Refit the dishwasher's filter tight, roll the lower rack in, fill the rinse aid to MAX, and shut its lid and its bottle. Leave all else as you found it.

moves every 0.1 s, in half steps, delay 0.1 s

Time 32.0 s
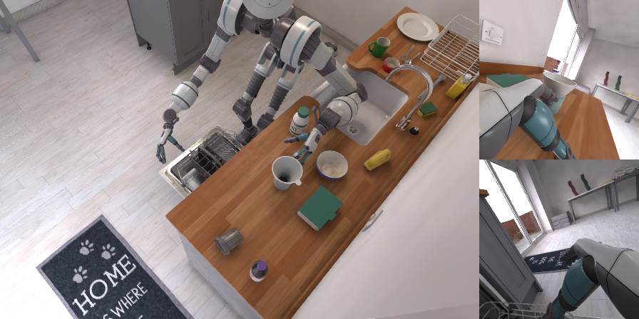C561 R417952509549560437426491434119t521486652i530630654m506630655e470891651 L575832451419557487499520598119t521513652i530370654m506370654e683858565

hold
R498484501501500502500 Lt500497501i500503501m500504500
R496456501501500504500 Lt500493501i500507501m500507500
R491422505501498508500 L501500502t500490501i500510501m500510500
R489394506502498512500 Lt500489500i500510500m500511500
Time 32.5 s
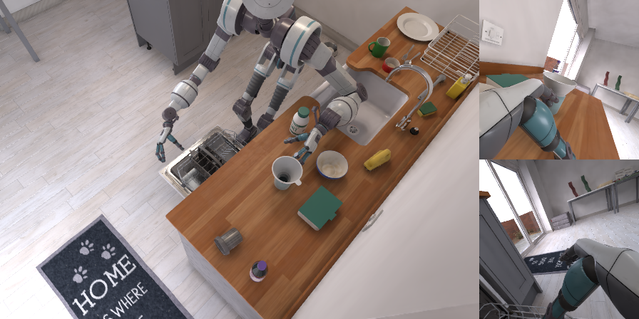C561 R417946509548561437426490434119t521486652i530630654m506630655e469891653 L575832451419557487499520598112t522508653i530376655m506375654e683858565

R487380506502498514500 L501498504t500490500i500510500m500511500
R489376506502498514500e484488528 L501498504t500490500i500510500m500511500
R489376506500498515500 L501498504t500490500i500510500m500511500
R489376504500498515500 L501498504503502501500t500489500i500510500m500511500
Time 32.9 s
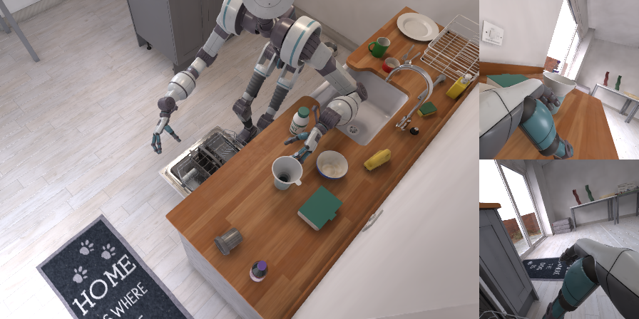C561 R414921511542567439428484433119t521486652i530630654m506630655e465887661 L575832452419557487499520598085t522495653i530390655m506389654e684858565

R487376506501498516500 L501498504t500489500i500510500m500511500
R487376506501500516500 L501498504t500501500i500499500m500501500
R491376505500500519500 L502498506t500487499i500508499m500505499
R490376503500498519500e473488494 L502498506500502500500t500501500i500502500m500502500
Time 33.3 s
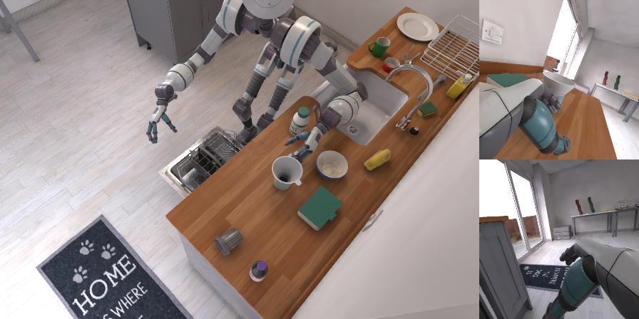C561 R411896512533572440430476433119t521486652i530630654m506630655e461885663 L575831453418557489500519598069t522487653i530397655m506399654e684858566

R489376506500498521500 L502498506t500497500i500504500m500505500
R489378506500500521500 L502498506503502501500t500498500i500502500m500501500
R491378505500500521500 L502498508t501476497i500516498m500506499
R490376503500500521500 L502498508t500499500i500502500m500501500
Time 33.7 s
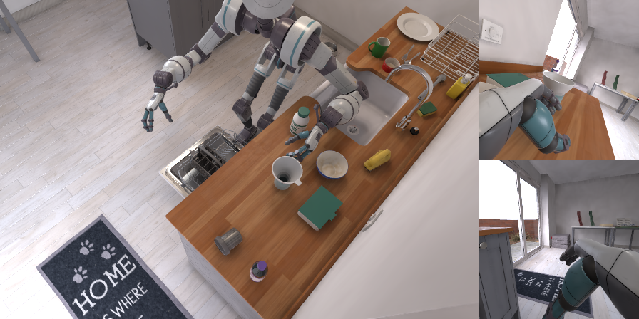C561 R409870513522577440435466432119t521486652i530630654m506630655e455883662 L575831454418556490501518598057t522480653i530403655m506403654e685857567

R490376503501500523500 L502498506t500496500i500502500m500503500
R491378505502500525500 L502498506502502499500t499511501i500493501m500498501
R491378505500502525500 L502498506
R493378504500502525500e443468466 L502498506
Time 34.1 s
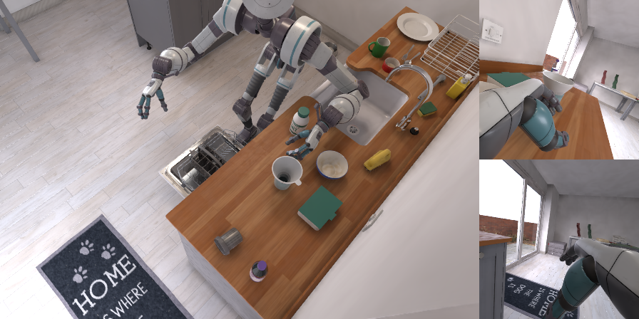C561 R406845514509580441441456432119t521486652i530630654m506630655e443877658 L576831456418556491502518598051t521477653i530406655m506405654e685856568

R493378504500502525500e440462462 L502498506501500502500t500502500
R493378504500502527500e435454462 L501498504
R493378504500502527500 L501498504501502502500
R493378504500502527500 L499498504
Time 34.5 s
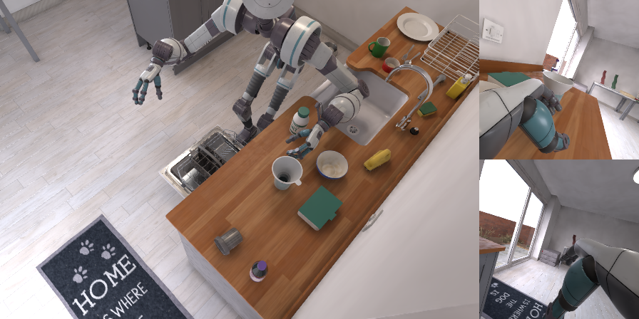C561 R404819515492580440449445433119t521486652i530630654m506630655e431869651 L576830457417556492502517598056t521480653i530404655m506404655e686856569

R492378502500502527500 L501498504
R494380502499502530500 L501498504502500499500
R494394502500504525500
R495414504500504521500
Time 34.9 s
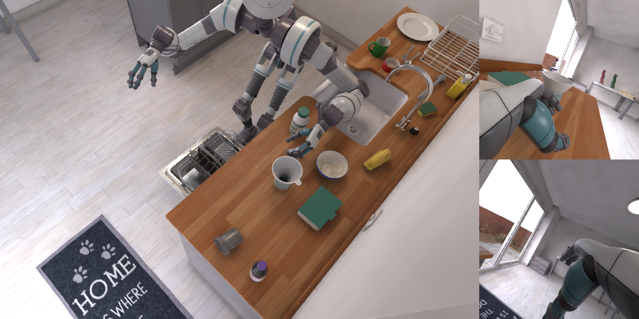C561 R401794515475577441460436434119t521486652i530630654m506630655e417856642 L576830457417556493502516599056t521480653i530404655m506404655e686855569

R496446501500502513500
R498476501498500507500
hold
hold
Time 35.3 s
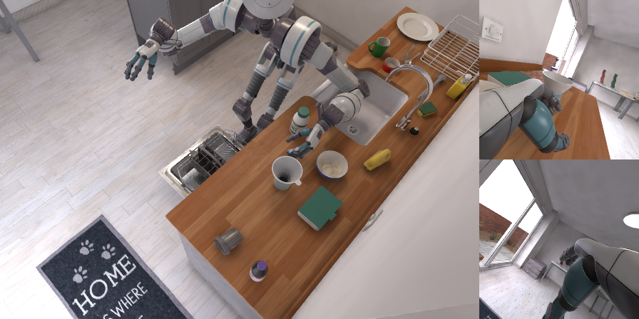C561 R401784516468574441464433435119t521486652i530630654m506630655e411848638 L576830457417556493502516599056t521480653i530404655m506404655e686855569

hold
R502494499 L500494500
R502480499e500482500 L500482500498500501500e498490501
R501462502e501464502 L500464500e494478500
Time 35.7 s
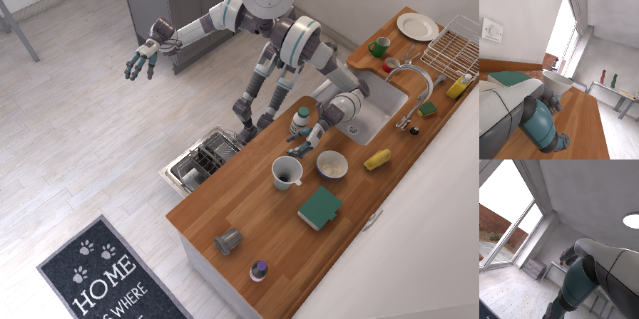C561 R401784516468574441465433435119t521486652i530630654m506630655e411848638 L576829458417556493502516599056t521480653i530404655m506404655e686855569

R501448502e501450504 L500450500e494468495
R501440502500500500500e498444501 L500442500e497464490
R500442500e499444503 L500444500e498462492
R500446500498500501500e502446506 L500448500500500500500e496462495
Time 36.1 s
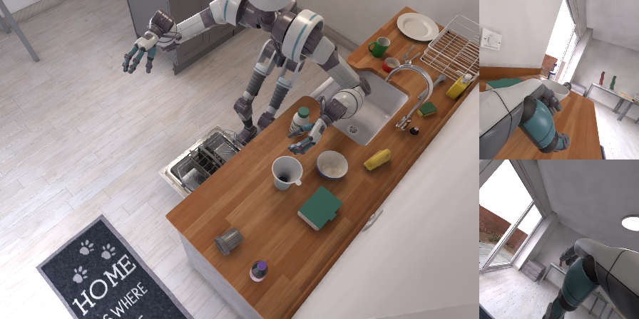C561 R401772516468574441465432435119t521486652i530630654m506630655e411839638 L576818457417555492502517598056t521480653i530404655m506404655e685849568

R501454502e506452506 L500454500e496464499
R501454502e508452506 L500454500e495466497
R500454500e508452506 L500456500e494466500
R500456500e509450508 L500456500500500500500e494464500
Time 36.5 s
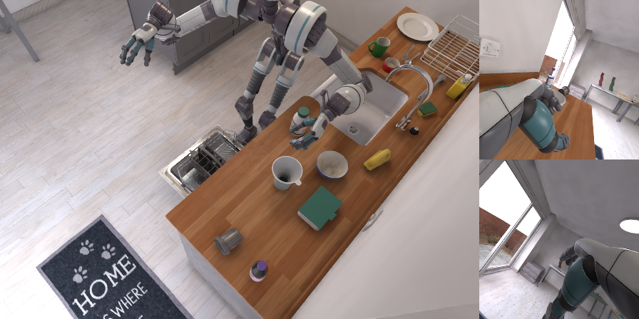C561 R401761516468573440465432436119t521486652i530630654m506630655e411828639 L576808457417555492502517598056t521480653i530404655m506404655e684842566

R500462500e512452511 L500460500e494466502
R499474498502500499500e517458514 L500470500e493468504
Re520468517 L500484500502500499500e492474509
R497506497502500499500 L501500502e494486508
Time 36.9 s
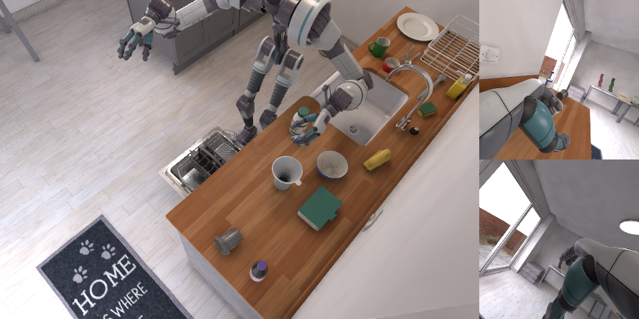C561 R401754516468574441465432435119t521486652i530630654m506630654e415817642 L576800457417555492502517599056t521480653i530404655m506404655e682834567

L501506502501500497500e499496503
R499506498 L500504500
hold
hold
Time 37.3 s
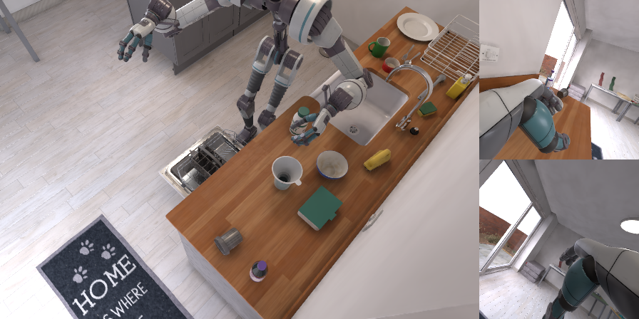C561 R400756516468574441465433435119t521486652i530630654m506630654e416817643 L576801458417556493502516599056t521480653i530404655m506404655e682833568

hold
B500498500
B500495500
B500491500
B501488500
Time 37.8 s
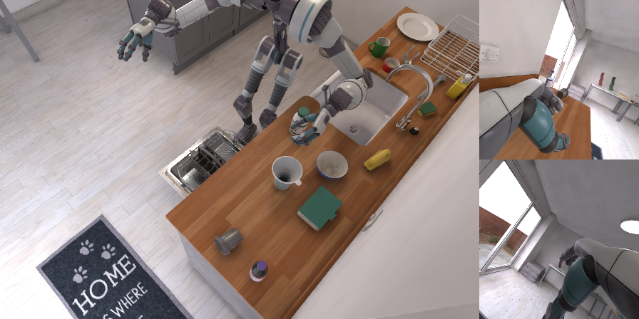C561 R400756516468574441465433435119t521486652i530630654m506630654e414817644 L576801458417556493502516599056t521480653i530404655m506404655e681833569

B501485500
B501482500
B501479500
B501476500
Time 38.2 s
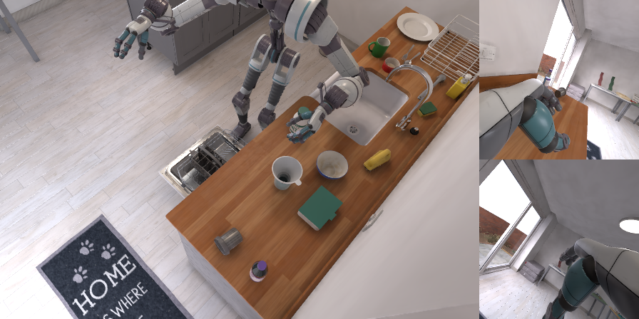C561 R395756519468574441465433435119t521486652i530630654m506630654e410817647 L571801461417556493502516599056t521480653i530404655m506404655e677833572

B501474499
B501471499
B502469500
B502467500
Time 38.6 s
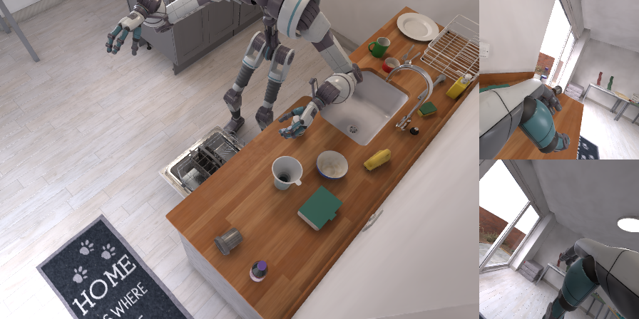C561 R386756526468574441465433435119t521486652i530630654m506630654e402817653 L562801467417556493502517599056t521480653i530404655m506404655e668833577

B502465500
B502463499
B502461500
B502460500
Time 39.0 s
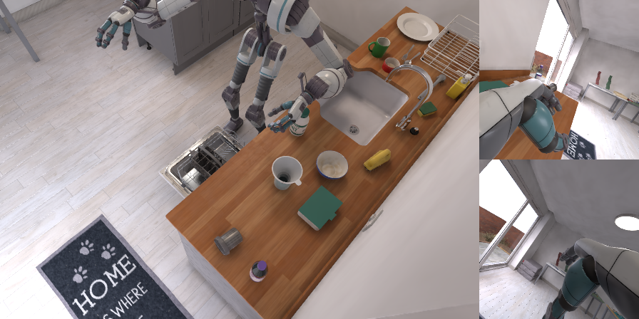C561 R374756534468574441465433435119t521486652i530630654m506630654e389817661 L550801475417556493502516599056t521480653i530404655m506404655e656833585

B502460500
B502460499
B502459499
B502458500
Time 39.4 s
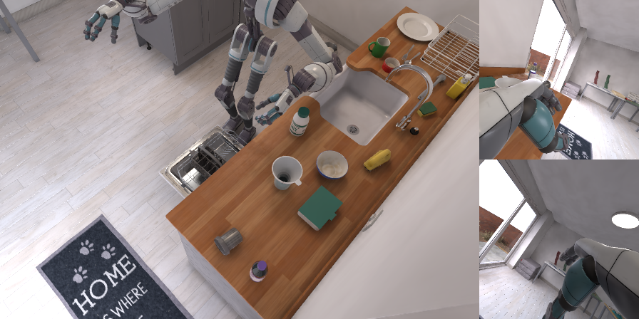C561 R360756543468574441464433435119t521486652i530630654m506630654e376817670 L535801484417556493503517599056t521480653i530404655m506404655e642833594

B502458500
B502459500
B502460499
B501461499
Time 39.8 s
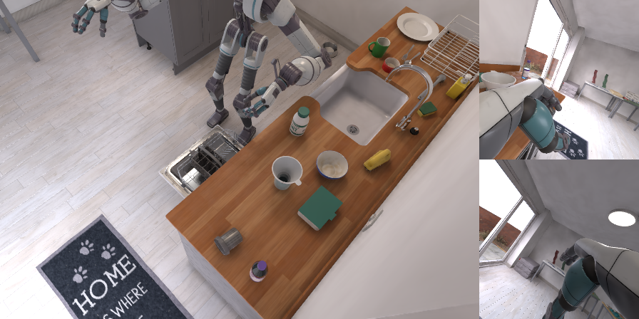C561 R345756553468574441464433435119t521486652i530630654m506630654e361817680 L521801494417556493503517599056t521480653i530404655m506404655e627833604

B501462500
B502464500
B502465500
L499500498 B502467499
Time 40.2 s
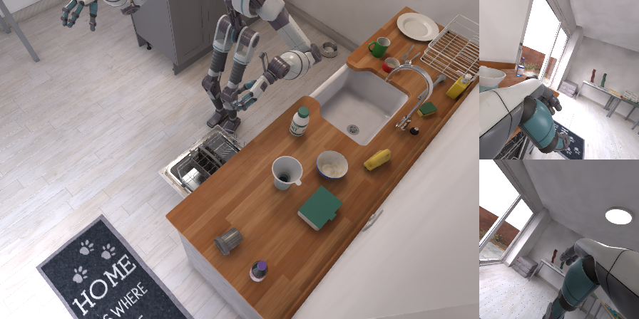C561 R332756562468574441464433435119t521486652i530630654m506630654e348817689 L508801503417556493503517599056t521480653i530404655m506404655e614833613

B502469500
B501472500
B501474500
B501477500
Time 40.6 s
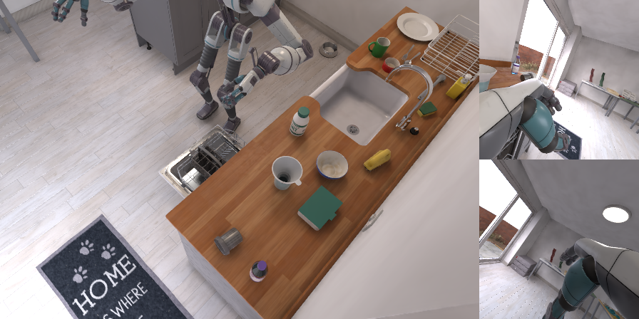C561 R321756569468574441464433435119t521486652i530630654m506630654e337817696 L496801510417556493503517599056t521480653i530404655m506404655e603833620

B501480500
B501483500
B501485499
B501488500
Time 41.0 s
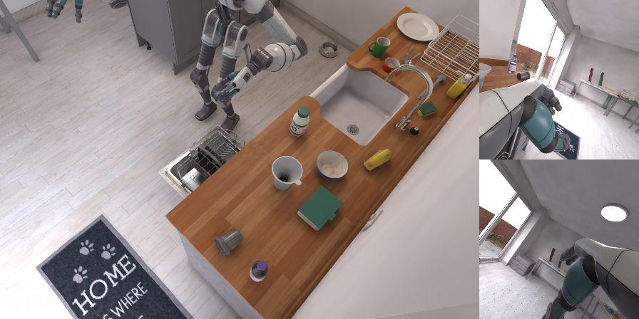C561 R314756574468574441464433435119t521486652i530630654m506630654e330817701 L489801515417556493503517599056t521480653i530404655m506404655e596833625

B500492500
B500496500
B500498500
B502498504
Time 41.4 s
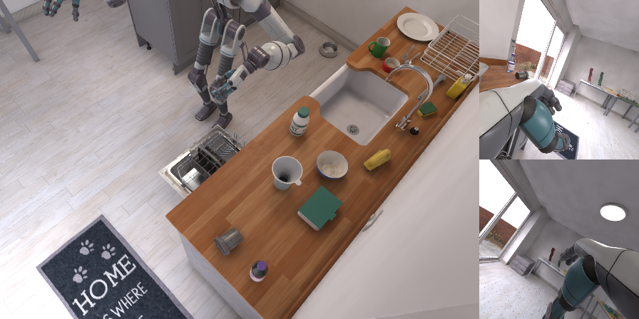C561 R310756577468574441464433435119t521486652i530630654m506630654e327817704 L486801517417556493503517599056t521480653i530404655m506404655e593833626

B505495509
B509492515
B513488520
B516485526
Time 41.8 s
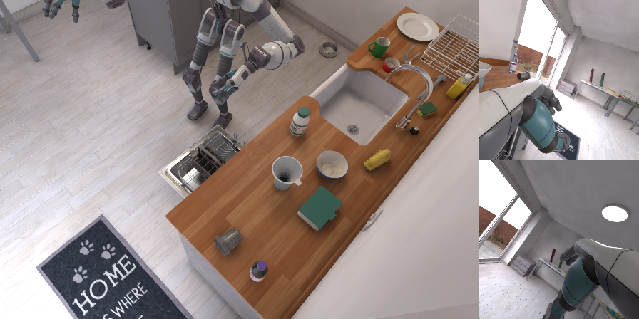C561 R311755572469574440466433434119t521486652i530630654m506630654e324817700 L488801517417556491501517599056t521480653i530404655m506404655e592833629

B519483531
B521480536
B524478541
B527475546
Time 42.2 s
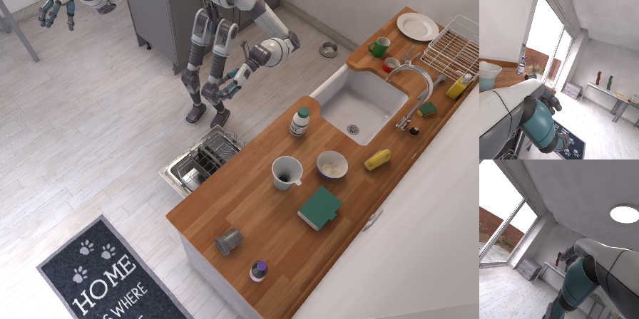C561 R311755554475574438473433431119t521486652i530630654m506630654e309817679 L492801517419556483491517598056t521480653i530404655m506404655e583833640

B531473550
B533471554
B535469558
B537468561
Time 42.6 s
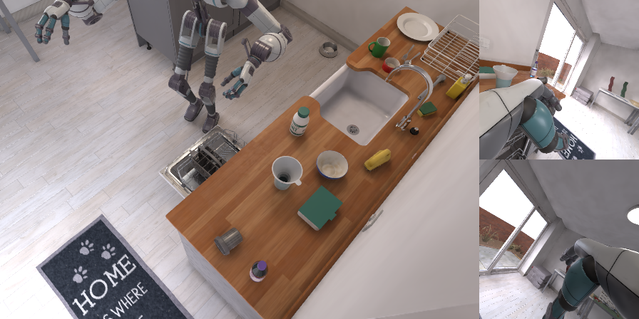C561 R314756528485574435483433428119t521486652i530630654m506630654e294817650 L499801518422556471476517596056t521480653i530404655m506404655e571833653

B540466564
B541465566
B542464569
B544463571
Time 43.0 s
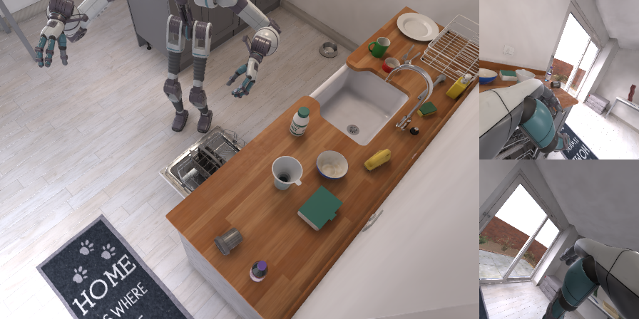C561 R323755499495574433495433426119t521486652i530630654m506630654e284817621 L507801519428556459461517591056t521480653i530404655m506404655e557833663

B545462572
B545461573
B545461573
B546462574
